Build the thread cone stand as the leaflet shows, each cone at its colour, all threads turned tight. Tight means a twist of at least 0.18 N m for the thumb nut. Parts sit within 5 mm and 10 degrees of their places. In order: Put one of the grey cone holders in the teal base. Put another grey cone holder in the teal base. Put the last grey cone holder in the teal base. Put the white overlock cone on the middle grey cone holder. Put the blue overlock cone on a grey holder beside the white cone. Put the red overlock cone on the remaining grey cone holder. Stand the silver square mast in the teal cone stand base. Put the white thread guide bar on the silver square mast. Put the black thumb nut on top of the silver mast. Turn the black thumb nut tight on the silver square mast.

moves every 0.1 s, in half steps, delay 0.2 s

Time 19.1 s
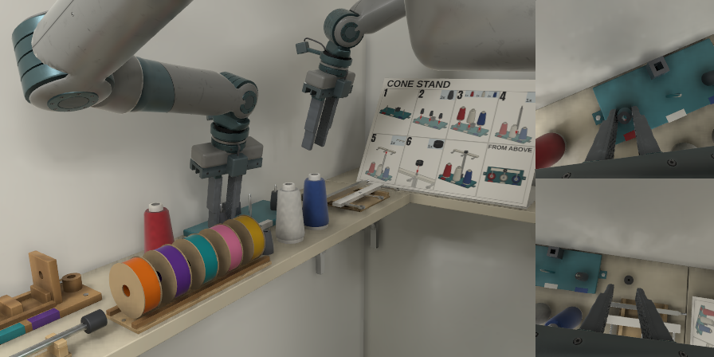C514 R525556546476595519564500577040e619456532 L475585494485596522581500558026e442501409

hold
L501502497500500500514
hold
hold
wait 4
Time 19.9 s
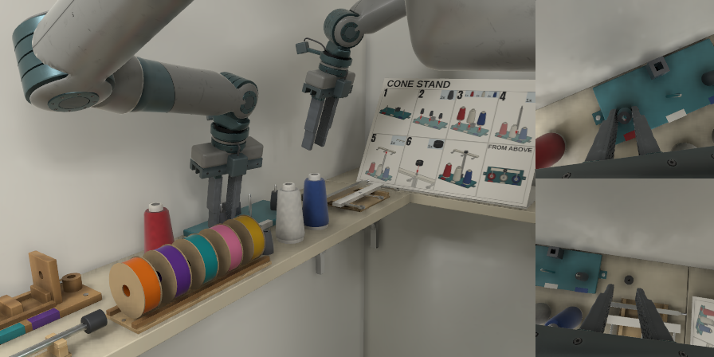C514 R525556546476595519564500577040e619456532 L475585494485596522581500558026e442501409

L499496498500500500500
R495496485500496500503e489494501 L500480496e502498504
R488492461500486500500 L503454492e488476503
R476490432500474500500 L500420487e478458500
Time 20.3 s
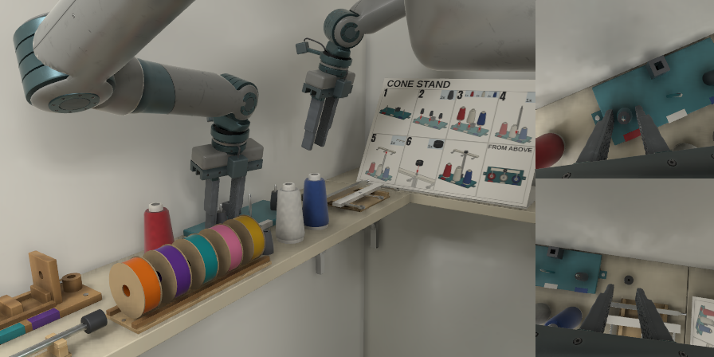C514 R525556546476595519564500577040e619456532 L476585494485596522581500558040e442502409

R468486405501462497500 L496390478e465438497
R462486387501454497500 L483380459500500500536
R458484380501450497500 L465384437
R458484380499450498500 L449406411
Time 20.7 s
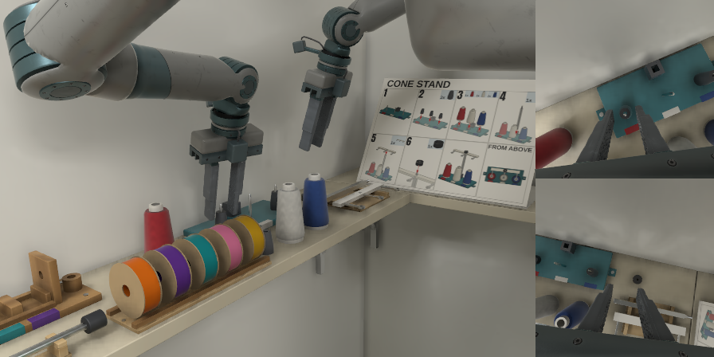C514 R522555538474595517555500583043e617454532 L476576493485596522581500558040e439497408

R458484380499450498500e446488499 L437428395
R460484379499450498500 L431450387
R460484379499450498500 L428466386497500499500
R460484379499450498500 L432480395
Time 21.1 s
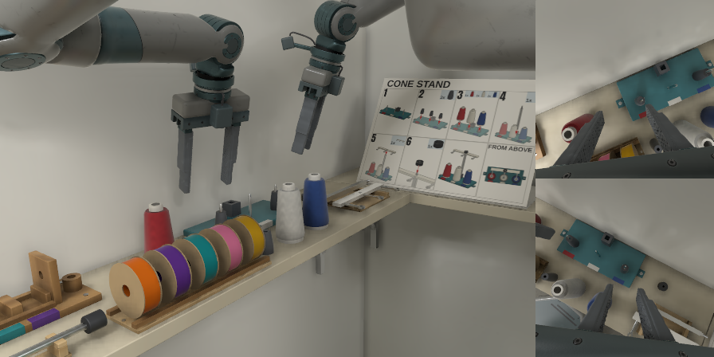C514 R516553520472595510531500595043e610453532 L469560482484596522581500558076e429488399

R461486381499448498500 L439492409e460484402
R464492382499448498500e421492489 L451506430e473490424
R465500386499448498500e418496486 L465518455e485500450
R467516394499450498500e417506484 L478520477e494506474
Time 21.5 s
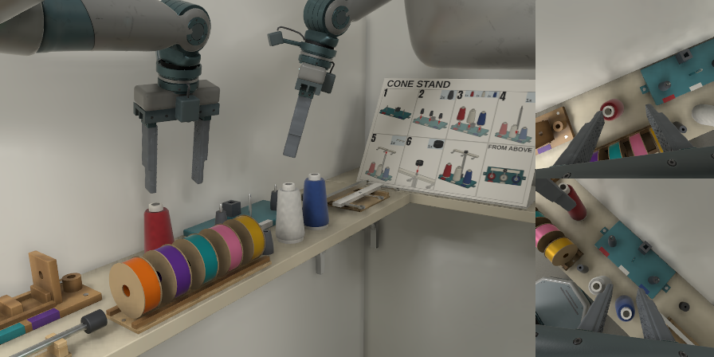C514 R510551502471596502504499600043e600451531 L458556466485596522582500558076e421484381

R469536402499450498500 Le498504490
R473558415499452498500
R479576433499456498500
R485584450500462500500
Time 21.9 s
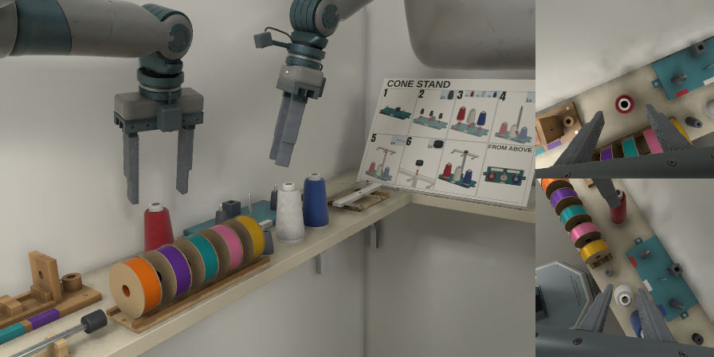C514 R504553485473596494476499597043e587451529 L454559460485597521582500558076e419484374

R492584469500470500500
R495574480500478500500
R498560490500486500500e474538488
R497542495500492500500e486526493
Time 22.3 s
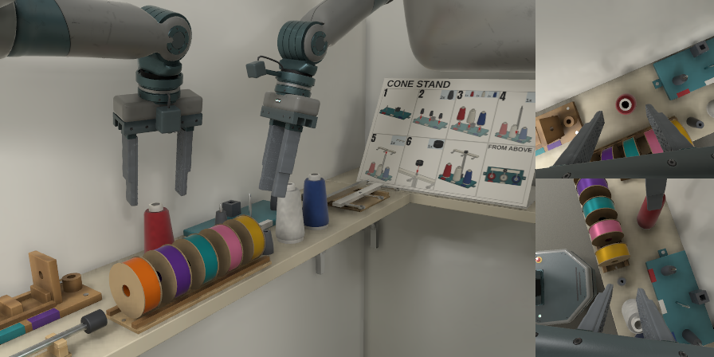C514 R500567475477596488454500589043e577462526 L453559460485597521581500558076e418484374

R500524496e488514494
hold
hold
hold
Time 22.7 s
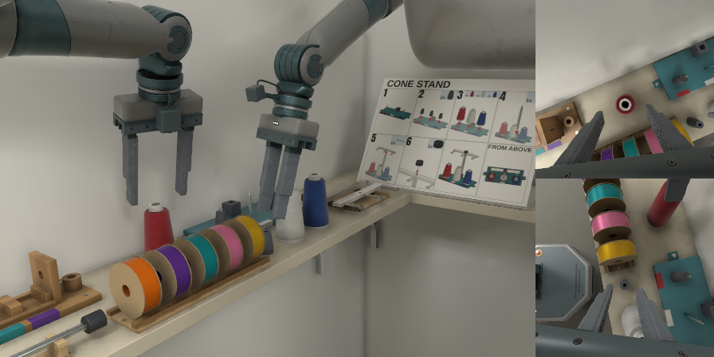C514 R500573475477596487450500587043e575465525 L453559460485597521581500558076e419484374

hold
hold
hold
L504498500
L505498502
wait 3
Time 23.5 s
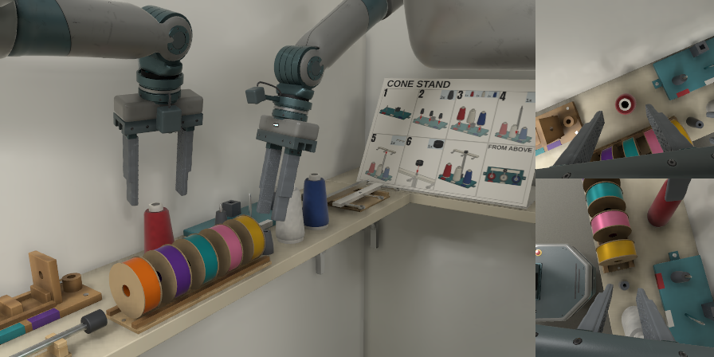C514 R500574474477596487450500587043e575465525 L454559460485597521581500558076e419484375

hold
R498518496502498499500
R496540495
R491560491
R489568490
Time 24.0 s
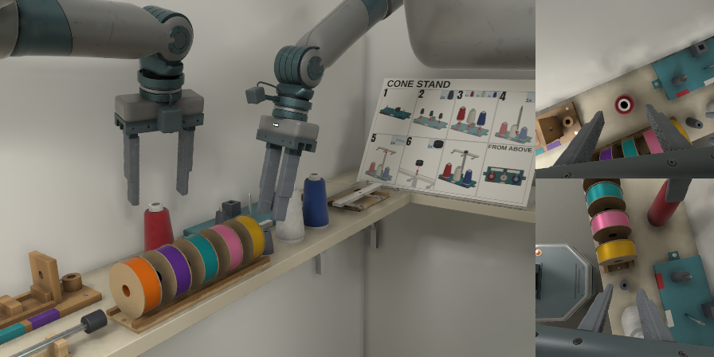C514 R500574475477596487450500586043e575465525 L454559460485597521581500558076e419484375

R487562491501498502500
R490552494
R495534494
hold
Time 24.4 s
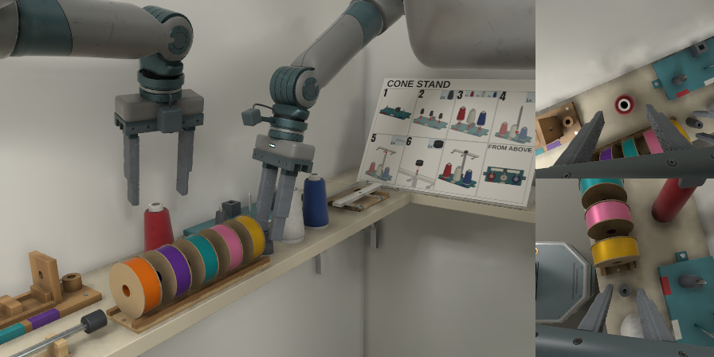C514 R498584473478597487449500586043e572472522 L454559460485597521581500558076e419484375

hold
R502500499
hold
hold
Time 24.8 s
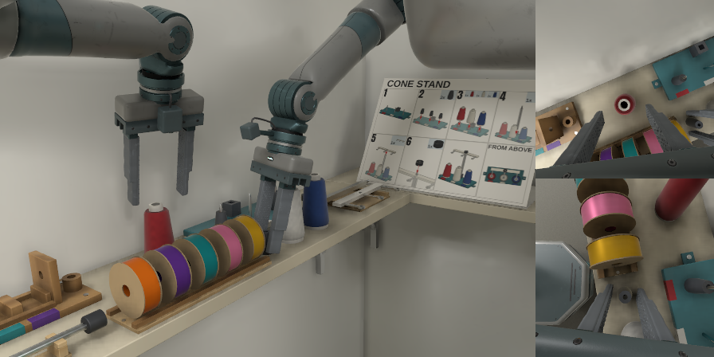C514 R497588473478597487448500586043e571476521 L454559460485597521581500558076e419484375

hold
hold
R503498501
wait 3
R504498498500500500460
R504498498500500500460
R504498498500500500460
R502498499500500500490
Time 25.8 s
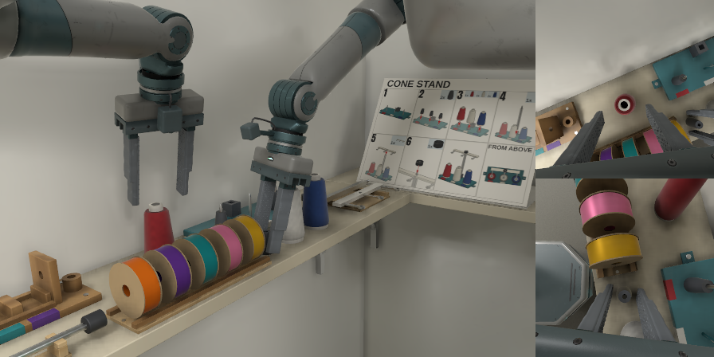C514 R497588473478597487448500586029e571476521 L454559460485597521581500558076e419484375

R502494499500502500490
R501474502500506500490
R500452504500514500500e503470507
R498436514500526500500e510462511
R496432524500536500500e515462513
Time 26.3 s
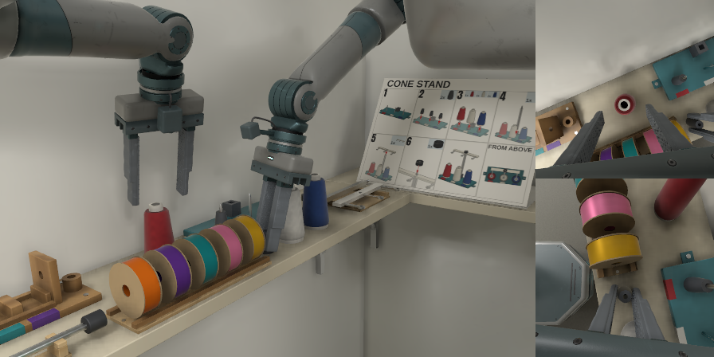C514 R497587473478597487449500586026e571476522 L454559460485597521581500558076e419484375

R491438537500544500500e519468513
R491448546500548500500
R490456553500550500500
R491462555500552500500
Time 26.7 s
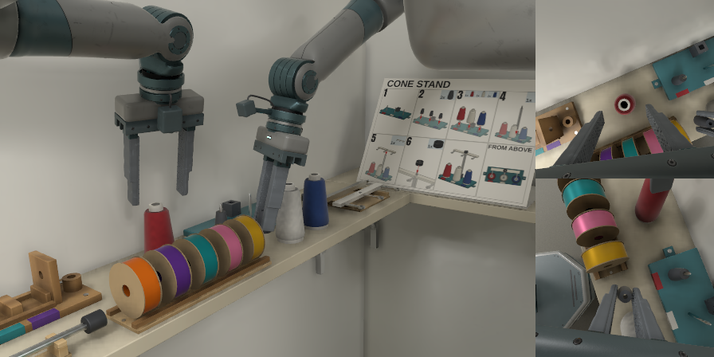C514 R496578476476597491464500593026e573470524 L454559460485597521581500558076e419484375

R490468558500552500500
R488470559500552500500
R489474561500550500500
R487476561501550502500e504490503
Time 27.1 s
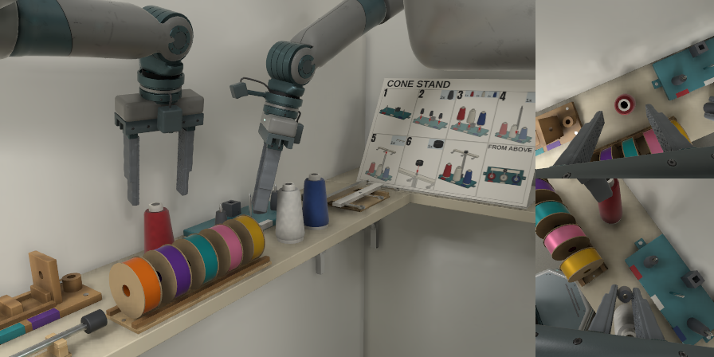C514 R494572485474597498491500600026e577468525 L454559460485597521581500558076e419484375

R489478561501550502500e501490502
R487480561503552501500e498492501
R490480562502552499500
R491484560500550500500
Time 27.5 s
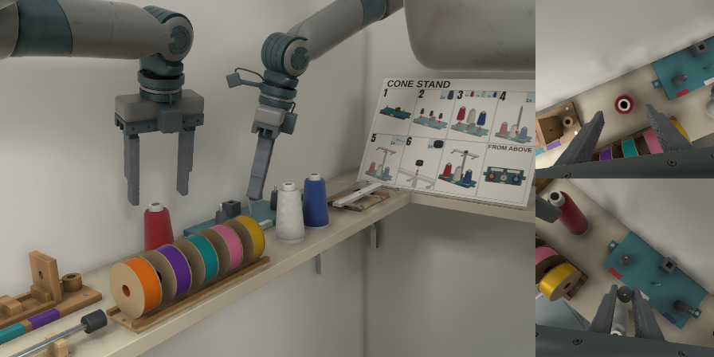C514 R492568494474597505518500598026e578466526 L454559460485597521581500558076e419484375

R491488555500546500500
R493492550500544500500
R494496543500538500500
R496500533500532500500
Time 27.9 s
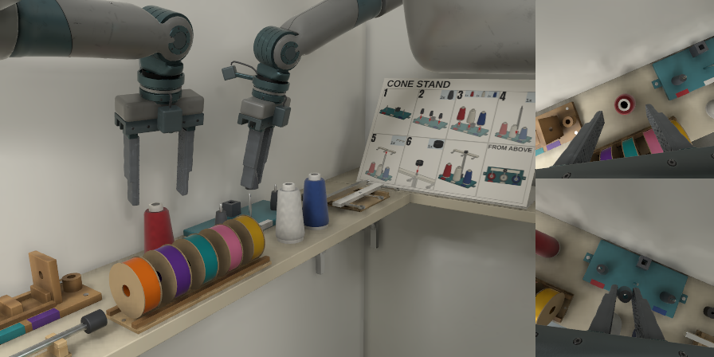C514 R490566504477597511544500590026e578466526 L454559460485597521581500558076e419484375

R498508523501524502500
R499514512501516502500
R501514506
hold
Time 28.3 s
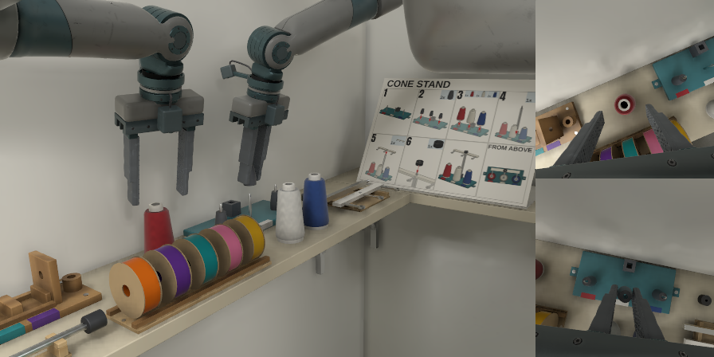C514 R489566510480597515560500580026e577467525 L454559460485597521581500558076e419484375

R502502499500502500500
hold
hold
hold
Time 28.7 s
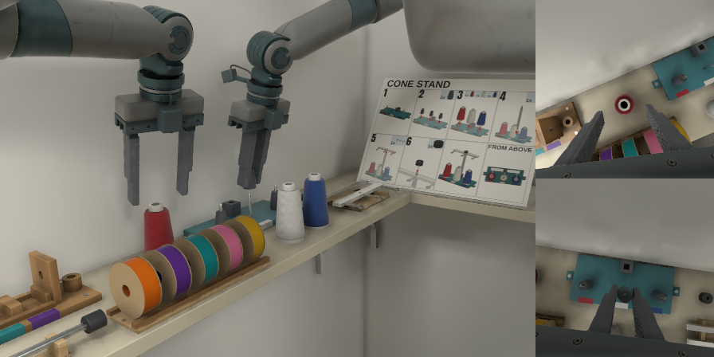C514 R489568511480597516563500577026e577469525 L454559460485597521581500558076e419484375

R501508497
R501520497502500499500
R501532497e488518493
R502542499e487524491
R502556499e486532489
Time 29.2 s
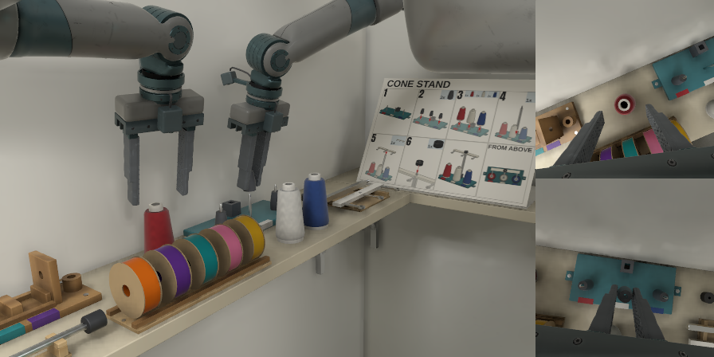C514 R489569511480597517564500577026e576470525 L454559460485597521581500558076e419484375

R502570499
R502570499501500502500
R502560499
R504538498
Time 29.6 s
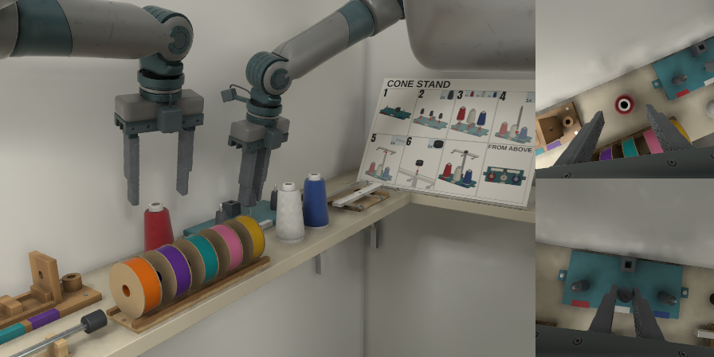C514 R489578511481597517564499577026e574474523 L454559460485597521581500558076e419484375

hold
hold
R502502499
hold
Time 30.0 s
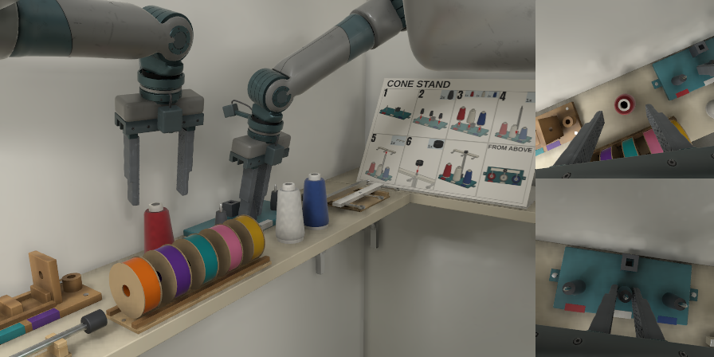C514 R489585511480596517564499577026e574479522 L454559460485597521581500558076e419484375

hold
R502502499500500500514
hold
hold
hold
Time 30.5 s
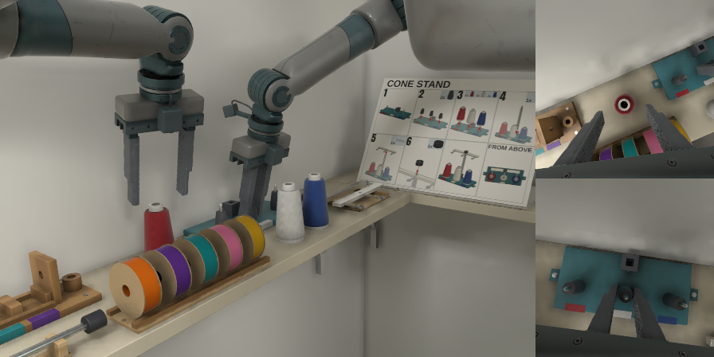C514 R489585511480596517564499577040e574479522 L454559460485597521581500558076e419484375

R502492499
R505468497
R510438493500500500536
R520408482e518442518
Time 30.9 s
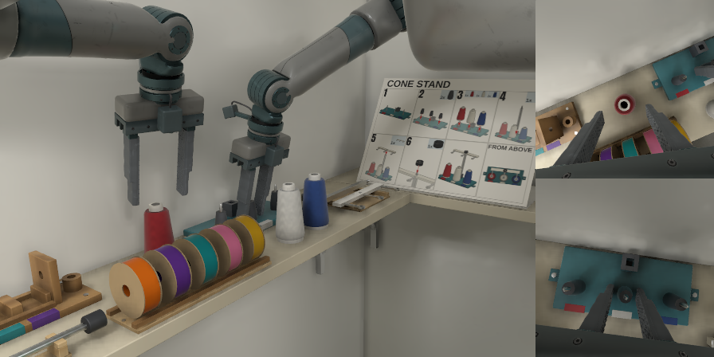C514 R489585511480596517564499577040e574480522 L454559460485597521581500558076e419484375

R533392467e523432520
R552394446e533430522
R570406429
R583424414
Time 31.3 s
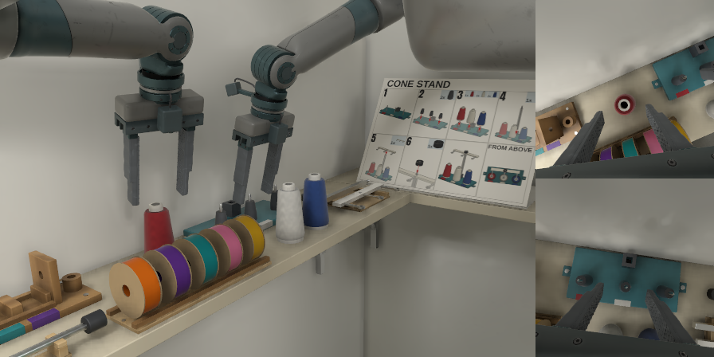C514 R492572508480596517564499577076e577472524 L454559460485597521581500558076e419484375

R588438409
R583454414e524478509 L502498499
R574468423
R555490443
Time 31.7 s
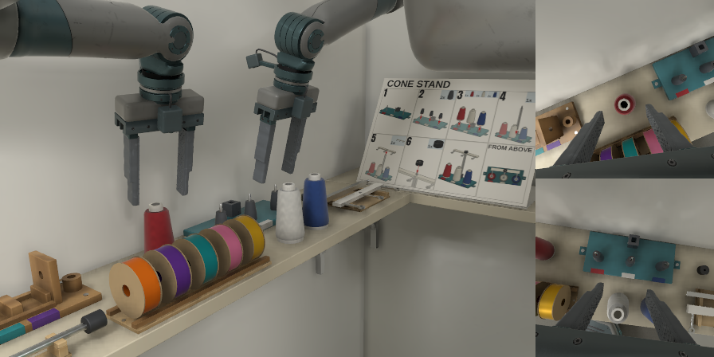C514 R504560495479596518564500577076e583465527 L454559460485597521581500558076e419484375

R536506463
R517512481
hold
hold
